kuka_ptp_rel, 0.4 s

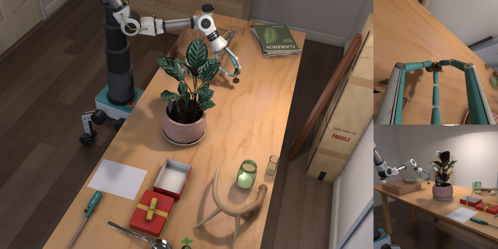R joints 22 -8 -28 74 -23 -62 116, 722 -32 110, 67 -7 -74, 9 -98 17, 21, tips 0 -17 199, 15 8 199, -15 9 199. Torso joints 501. Base. Camera 1065 -1511 1270, -26 65 -72, 91 41 4

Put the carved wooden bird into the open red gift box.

PTP_REL {A1 -9.84, A2 9.13, A3 1.47, A4 20.25, A5 8.75, A6 -5.41, A7 -10.60}
GRIP(6.5)
